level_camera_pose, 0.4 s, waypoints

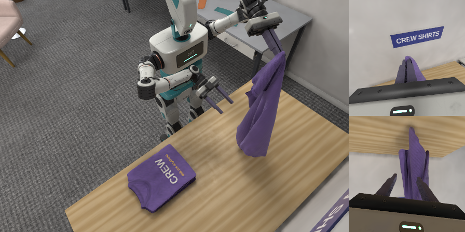R 194 960 720, 66 42 -62, 73 -14 67, 71. L 347 579 660, 34 39 -85, -92 -6 -40, 3. Base. Camera 2097, -7 82 57, 100 8 0
R548740430566542438573486567071 L587645415534539415408494460003 B500500500

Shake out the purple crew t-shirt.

R552744434567542438572485568071 L587645413536537414413480455001 B499500500
